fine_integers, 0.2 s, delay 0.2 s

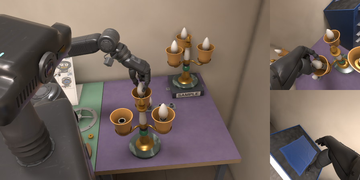R 337 -518 510, 0 0 -100, 100 0 0, 96, tips 15 -12 123, 21 106 124, 4 106 125, -13 107 122, -28 104 102. L 330 352 265, 0 0 -100, -87 50 0, 4, tips 0 -33 124, 29 -59 126, 7 -44 71, -10 -41 65, -21 -41 58. Base. Camera 91 -308 811, 24 74 -62, 93 -37 -8
33715,-51807,51047,22192,22202,71,9600,1493,-1203,12306,2112,10565,12424,394,10633,12532,-1255,10668,12163,-2816,10436,10223,32993,35196,26459,15729,-27193,20,401,-38,-3254,12393,2935,-5881,12557,671,-4429,7080,-970,-4054,6471,-2118,-4061,5765,0,0,0

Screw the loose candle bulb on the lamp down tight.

33769,-51778,51047,22191,22201,54,9600,1492,-1200,12307,2112,10562,12425,393,10631,12533,-1256,10666,12164,-2816,10434,10224,33054,35226,26396,15721,-27190,23,1640,570,-2353,12388,2460,-6827,12553,669,-4429,7091,-974,-4058,6489,-2176,-4062,5680,11,0,-1
